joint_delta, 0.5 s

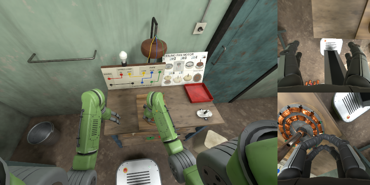R joints -12 -28 55 80 135 131 5, 418 -110 102, 5 6 -100, -78 63 0, 0, tips 18 -5 146, 18 3 146, -18 6 147, -18 -6 147. L joints -7 -46 84 77 117 151 -145, 380 159 187, 0 0 -100, 0 -100 0, 126, tips 18 74 147, 18 -74 147, -18 -74 147, -18 74 147. Torso joints 790. Base. Camera 105 -8 829, 60 -6 -80, -11 -99 0

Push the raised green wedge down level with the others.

R499504481502514479515500t500505498i500493497m500491495r500510495 L500501500498500500500500
